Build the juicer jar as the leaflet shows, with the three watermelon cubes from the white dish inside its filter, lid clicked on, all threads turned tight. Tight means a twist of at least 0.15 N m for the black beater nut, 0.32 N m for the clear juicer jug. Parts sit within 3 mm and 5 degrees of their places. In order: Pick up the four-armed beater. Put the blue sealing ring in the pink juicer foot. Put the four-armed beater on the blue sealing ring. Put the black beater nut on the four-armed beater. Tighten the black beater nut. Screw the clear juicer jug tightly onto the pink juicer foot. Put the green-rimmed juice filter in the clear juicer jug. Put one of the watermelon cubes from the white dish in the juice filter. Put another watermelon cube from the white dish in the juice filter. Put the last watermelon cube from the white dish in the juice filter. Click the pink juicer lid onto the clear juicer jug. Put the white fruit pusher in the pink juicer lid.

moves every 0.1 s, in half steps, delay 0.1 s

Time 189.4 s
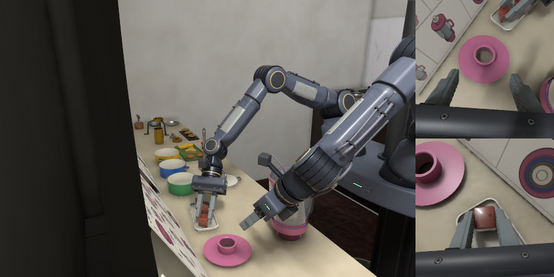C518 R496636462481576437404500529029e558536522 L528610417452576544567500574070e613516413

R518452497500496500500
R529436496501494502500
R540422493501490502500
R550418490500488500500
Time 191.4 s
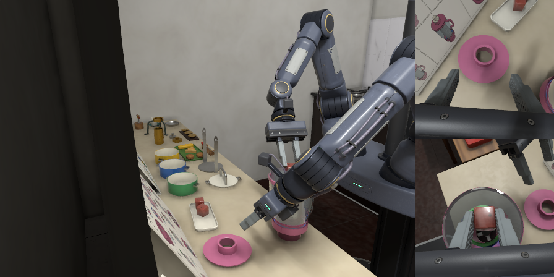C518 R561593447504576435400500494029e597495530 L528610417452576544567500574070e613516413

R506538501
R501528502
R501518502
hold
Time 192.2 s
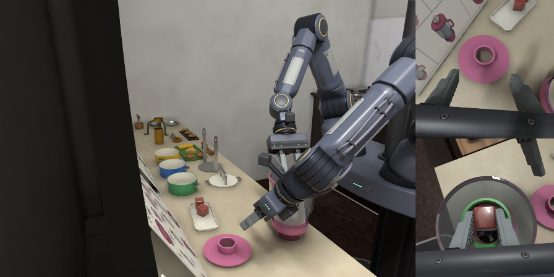C518 R561598447504576435400500494030e592497529 L528610417452576544567500574070e613516413

hold
hold
R501496502
R501488502
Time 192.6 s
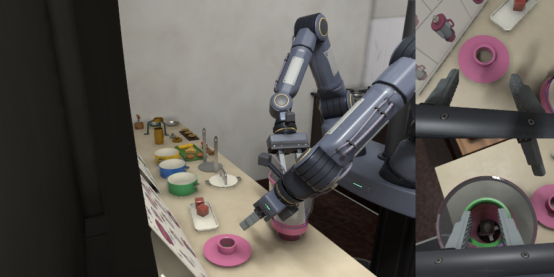C518 R561598447504576435400500494036e592497529 L528610417452576544567500574070e613516413

R496476505
R489464508
R476462518
R458466531
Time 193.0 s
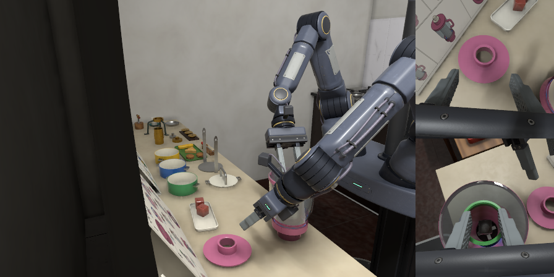C518 R557591450504576435400500494036e595495531 L528610417452576544567500574070e613516413

R441476542500498500500
R429492549
R421506552500498500506
R418518554
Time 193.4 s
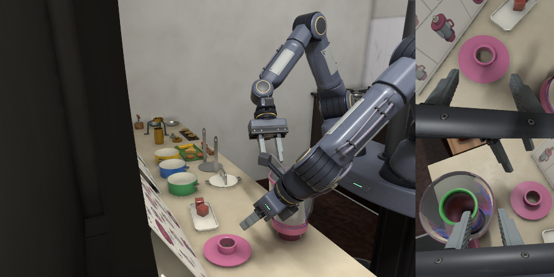C518 R543590459505576435400500492036e590497534 L528610417452576544567500574070e613516413

R421530552
R421540552500498500500e445538494
R426548548
R429554546
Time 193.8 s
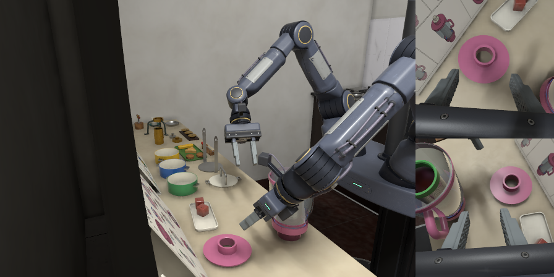C518 R526598470506576435400501491042e579505534 L528610417452576543567500574070e613516413

R434558545
R432564546501498502500
R434566545
R434566542
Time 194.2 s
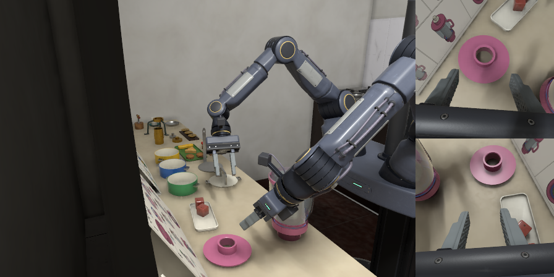C518 R512612480507576436401501490042e566517535 L528610417452576543567500574070e613516413

R436564541498500501500
R440562540
R445556537500498500500
R454548529
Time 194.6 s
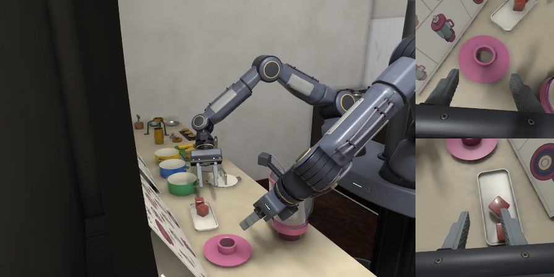C518 R497627489508576436401501488042e555533537 L528610417452576543567500574070e613516413

R467538522
R479524516
R490510507
R497502502
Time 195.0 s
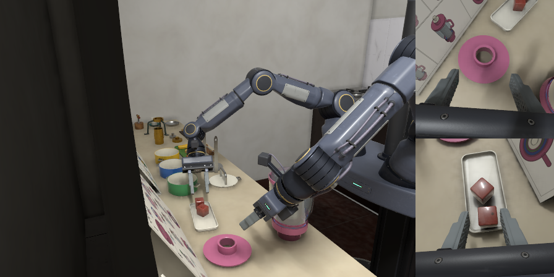C518 R493632491508576436401501488042e552541538 L528610417452576543567500574070e613516413

hold
hold
R502504499501500502500
R502510496
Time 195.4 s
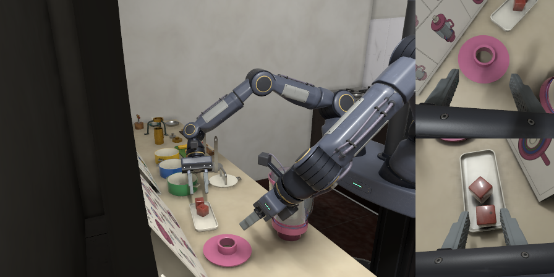C518 R492632491508576436401500489042e552542538 L528610417452576543567500574070e613516413

R502520493501498502500
R503524490
R501522492
R501514494
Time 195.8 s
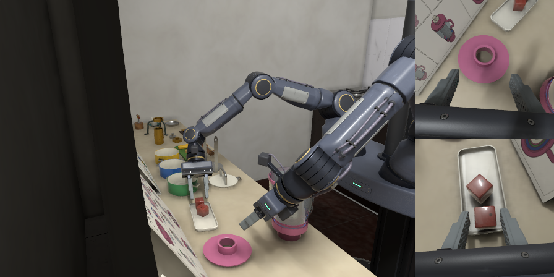C518 R492637489508577437401500487042e551545537 L528610417452576543567500574070e613516413

R502506499
R503500500498500501500
hold
R501498502500500500497
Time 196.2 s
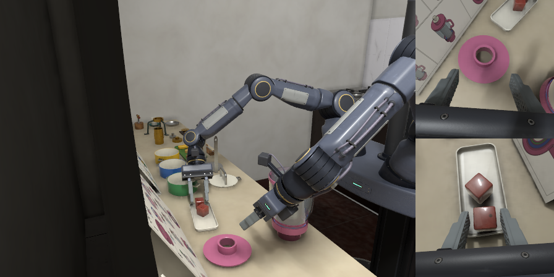C518 R493638489508577436401499488042e551546537 L528610417452576543567500574070e613516413

hold
hold
hold
hold
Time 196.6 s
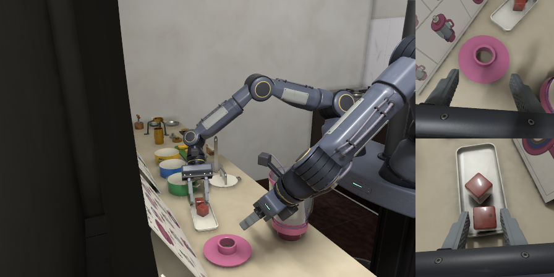C518 R492638489508577436401500487039e550546537 L528610417452576543567500574070e613516413

R503498500500500500497
hold
R501498502500500500497
R501498502
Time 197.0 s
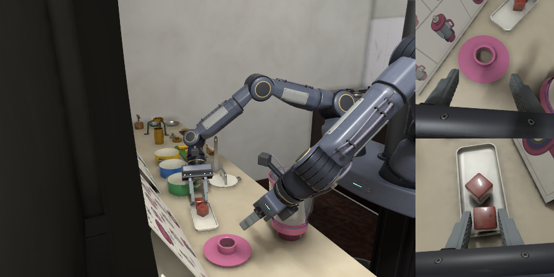C518 R492638489508577436401500487033e550546537 L528610417452576543567500574070e613516413

R501498502500500500497
hold
R503498500500500500497
hold
